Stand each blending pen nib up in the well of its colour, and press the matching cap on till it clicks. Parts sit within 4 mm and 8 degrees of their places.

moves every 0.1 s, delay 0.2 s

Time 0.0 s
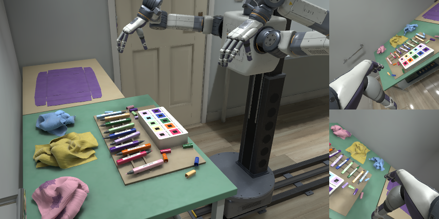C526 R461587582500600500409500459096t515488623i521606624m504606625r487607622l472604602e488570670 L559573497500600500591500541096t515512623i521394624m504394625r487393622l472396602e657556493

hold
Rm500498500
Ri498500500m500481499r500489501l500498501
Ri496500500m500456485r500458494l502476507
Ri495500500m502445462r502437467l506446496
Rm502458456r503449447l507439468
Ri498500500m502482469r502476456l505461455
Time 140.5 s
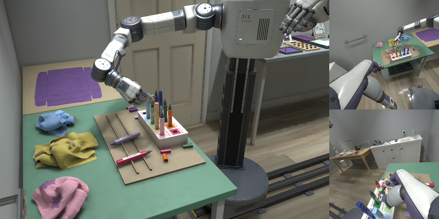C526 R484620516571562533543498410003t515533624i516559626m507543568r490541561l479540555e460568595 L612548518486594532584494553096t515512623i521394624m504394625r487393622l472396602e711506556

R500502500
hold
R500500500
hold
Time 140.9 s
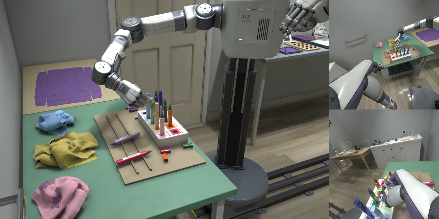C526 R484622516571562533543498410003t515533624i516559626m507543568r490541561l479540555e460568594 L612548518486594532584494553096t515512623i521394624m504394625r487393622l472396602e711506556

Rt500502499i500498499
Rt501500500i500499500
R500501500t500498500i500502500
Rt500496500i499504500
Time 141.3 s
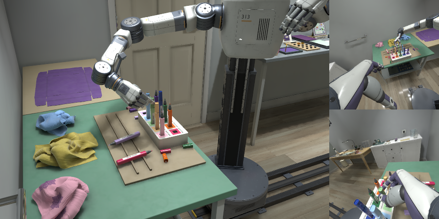C526 R484622516571562533543498410004t515533624i516560626m507544568r490541561l479540555e460568594 L612548518486594532584494553096t515512623i521394624m504394625r487393622l472396602e711506556

Rt500490500i500511500m500500502r500500501l500500501
R500500500t500482500i500520500r500500502l500500502
Rt500485500i500516500
Rm499500504r500500502l500500502
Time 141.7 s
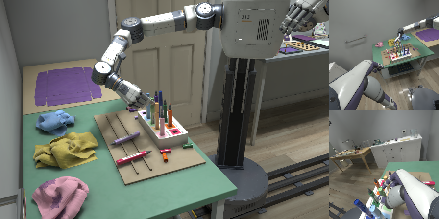C526 R484622516571562533543498410019t515523625i515571626m507543569r490541562l478540556e460568594 L612548518486594532584494553096t515512623i521394624m504394625r487393622l472396602e711506556

Rt500497500r500500502
Rm500500503r500500502
Rm500500502r500500502l500499501
hold
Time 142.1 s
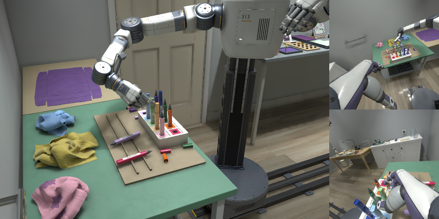C526 R484622516571562533543498410033t515514625i515580626m506543574r490541565l478540559e460568594 L612548518486594532584494553096t515512623i521394624m504394625r487393622l472396602e711506556

Rr500499501
R500499500r500499501l501500501
R501494500499499500500
R502484499499498501500l501500501
R505478496498495501500
R509477493496491502500
R513483490494487503500
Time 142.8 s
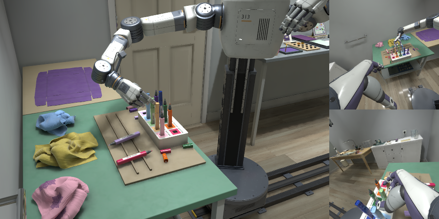C526 R484618516570563534545498411033t515514625i515580626m506543574r490540566l479539559e460567594 L612548518486594532584494553096t515512623i521394624m504394625r487393622l472396602e711506556

R516488487492485503500
R518494486492484503500
R519497487492483504500
R519500487491482504500
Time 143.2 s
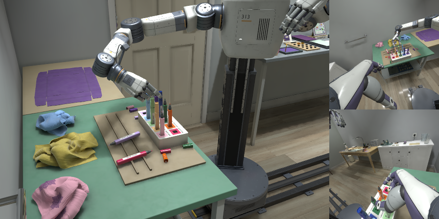C526 R490612512561569539561492421033t515514625i515580626m506543574r490540566l479539560e462569586 L612548518486594532584494553096t515512623i521394624m504394625r487393622l472396602e711506556

R518501487491482504500
R518502487492483504500
R519502488492483504500
R518504488492483504500
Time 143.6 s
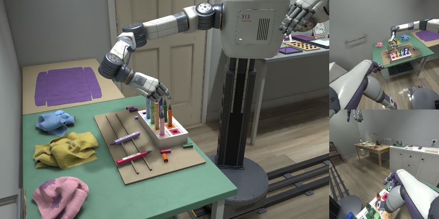C526 R497612507546577544579487440033t515514625i515580626m506543574r490540566l479539560e466572575 L612548518486594532584494553096t515512623i521394624m504394625r487393622l472396602e711506556

R518507488491483504500
R519511488491483504500
R519514488492482504500
R519518488492482504500
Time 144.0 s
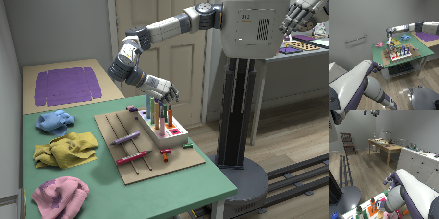C526 R503615502530585543592486463033t515514625i515580626m506543574r490540566l479539560e471573566 L612548518486594532584494553096t515512623i521394624m504394625r487393622l472396602e711506556

R518523488492483504500
R518530488491483504500
R518538489491483504500
R518545489492483504500
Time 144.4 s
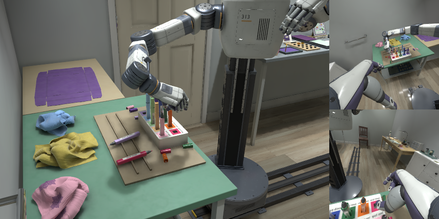C526 R510623496515591539599489488033t515514625i515580626m506543574r490540566l479539560e478577556 L612548518486594532584494553096t515512623i521394624m504394625r487393622l472396602e711506556

R518548489492484504500
R516545491493486503500
R511537493494489502500
R506525496496493502500
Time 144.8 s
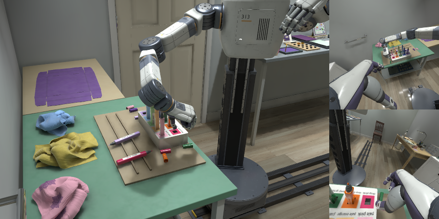C526 R517642491502595530599494513033t515514625i515580626m506543574r490540566l479539560e488583548 L612549518486594532584494553096t515512623i521394624m504394625r487393622l472396602e711506556

R503511498498497501500
hold
hold
hold
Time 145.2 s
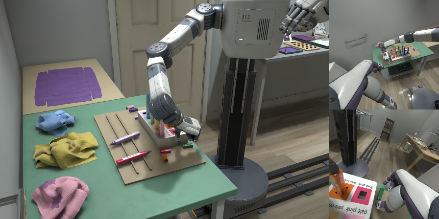C526 R520650490498597526598497522033t515514625i515580626m506543574r490540566l479539560e492585546 L612548518486594532584494553096t515512623i521394624m504394625r487393622l472396602e711506556

R500500500
R500504500
R500512500500499500500
R501516500
R501514500
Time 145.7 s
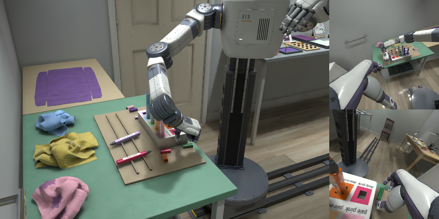C526 R520652490498597526598497522033t515514625i515580626m506543574r490540566l479539560e493586545 L612548518486594532584494553096t515512623i521394624m504394625r487393622l472396602e711506556

R500509500
hold
hold
hold
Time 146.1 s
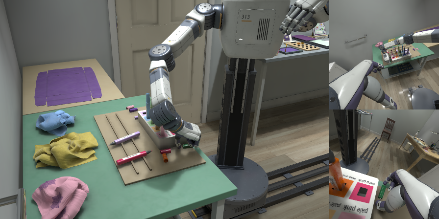C526 R520656490497597526597497522033t515514625i515580626m506543574r490540566l479539560e495587544 L612548518486594532584494553096t515512623i521394624m504394625r487393622l472396602e711506556

hold
Rt500512500i500488500
Rt500504500i500496500m500500499
Rt500510499i501492499m500500497r500500497l500500498
Rt500515497i501489497m500500497
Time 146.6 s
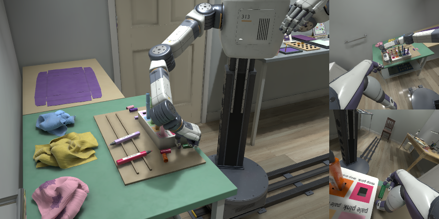C526 R520656490497597526597497522026t516517625i515573626m506543574r490540566l479539560e495587544 L612548518486594532584494553096t515512623i521394624m504394625r487393622l472396602e711506556

Ri501489498m500500497r500500497l501500497
Rt500511498i500492498m500500497r500500497
R500494500m500500497r500500497l501500498
R500482500i501492499m500500497r500500497l500500498
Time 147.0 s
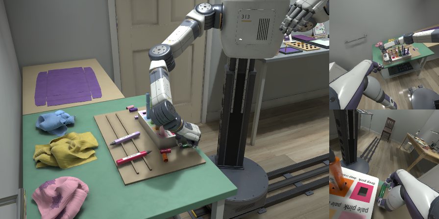C526 R520656490497597526597497522018t516522624i516569624m506543570r490540563l479539557e495587544 L612548518486594532584494553096t515512623i521394624m504394625r487393622l472396602e711506556

R498468502t501509499i501494499m500500497r500500497l500500498
R497457507500499500500t500505499i500497500m500500497l500500498
R493452514500497500500t500504500i500498500m500501498r500501498l500501498
R490452522500496500500l500501499
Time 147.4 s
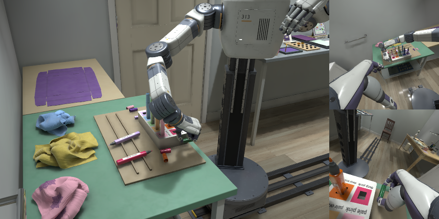C526 R519645491497597526597497523018t515523624i516569625m506543566r491540559l479540554e489583547 L612549518486594532584494553096t515512623i521394624m504394625r487393622l472396602e711506556

R487454527500495500500i501496499r499502500
R486455529501495500500t501506499i501494499r499502500
R485457530501495500500t501508499m500500499r499501499l500501499
R485462533501494500500t501509498i501493499m500501498r500501498
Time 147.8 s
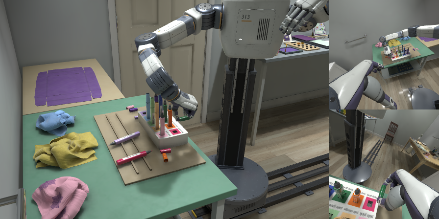C526 R514625501495597525596498529019t515522625i516569625m506544565r490542559l479541553e477575556 L612548518486594532584494553096t515512623i521394624m504394625r487393622l472396602e711506556

R483469538500493500500t501510498i501492498l500501498
R480479543500492500500i501491498r500501498
R478488547500492500500t501511498i501489498m500500499
R477492549501492500500
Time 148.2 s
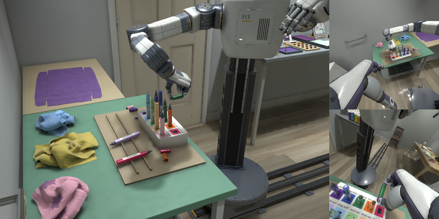C526 R507612516492597524592498538019t515523624i516569625m506545564r490542557l478542551e468569569 L612549518486594532584494553096t515512623i521394624m504394625r487393622l472396602e711506556

R477495550501491500500
R477500549501491501500
R477506549501491501500
R477513547500492500500
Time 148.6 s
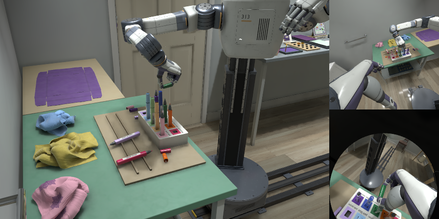C526 R498610537488597523587499550019t515523624i516568625m506545563r490543556l478542551e461564587 L612548518486594532584494553096t515512623i521394624m504394625r487393622l472396602e711506556

R479521544500492500500
R481529540500493500500t501510498i501492498
R483536537500494500500t501509498i501493498
R484540534500494501500t501508499i500494499
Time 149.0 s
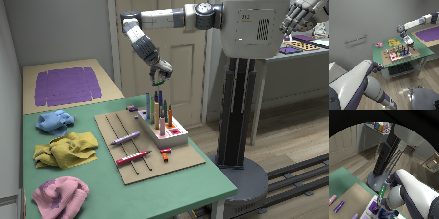C526 R489618555486597521581499559019t515523624i516568625m506545563r490543556l478542551e458559603 L612548518486594532584494553096t515512623i521394624m504394625r487393622l472396602e711506556

R485542532500494501500t501509498i500493499
R486542530500495500500t501510498i501492499
R488544526500496500500t501511498i501490498
R491546520500496500500
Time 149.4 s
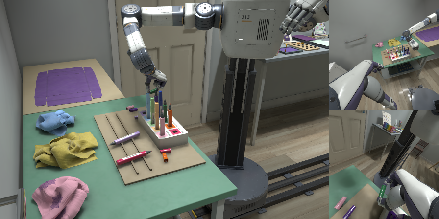C526 R482635569483597520576500565019t516523624i515569625m506545563r490543556l478542551e458556610 L612548518486594532584494553096t515512623i521394624m504394625r487393622l472396602e711506556

R495544512
R498537505
R499525501
R500512500
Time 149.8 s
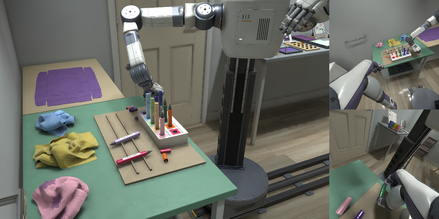C526 R480653574483597519573499568019t516523625i515569625m506545563r490543556l478542551e458560608 L612548518486594532584494553096t515512623i521394624m504394625r487393622l472396602e711506556

Rt500508499i501493499
Rt500507499i501495499m500500501r500500501
Rt499505499i500496499m500499502l501499501
Rt499504499i500497499
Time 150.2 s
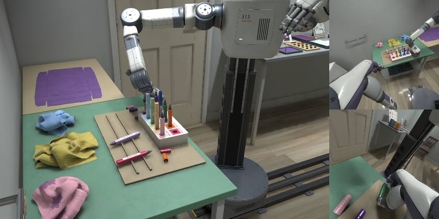C526 R480656574483597519573500568019t516523625i515568625m506545563r490543556l478542551e458561607 L612548518486594531584494553096t515512623i521394624m504394625r487393622l472396602e711506556

Rt500501500i500499500m500500499l500500501
R500501500t500499500i500501500r500500499l500501499
Rt500497500i500503500
Rt500495500i500505500l500500499
Rt500491500i501509501m500499505r500499504l500499501
